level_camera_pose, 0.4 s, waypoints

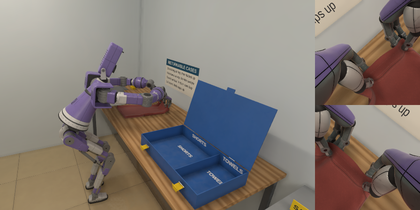R 127 722 1805, -1 100 9, 75 -5 66, 0, tips 16 46 121, 21 59 126, 4 56 124, -13 53 122. L 78 722 1908, 7 99 -7, -99 6 -16, 0, tips 17 -43 122, 22 -57 126, 4 -53 124, -13 -50 122. Base. Camera 789, 2 37 93, 100 -6 0
R532680701499600509575495566000t500500500i500500500m500500500r500500500 L519680727507599493401506484000t500500500i500500500m500500500r500500500 B500500500

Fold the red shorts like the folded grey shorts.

R534689702491599505575503566000t500506498i499490497m500499500 L522689728499599489401498484000t500493498i499511496m500501499r500499500
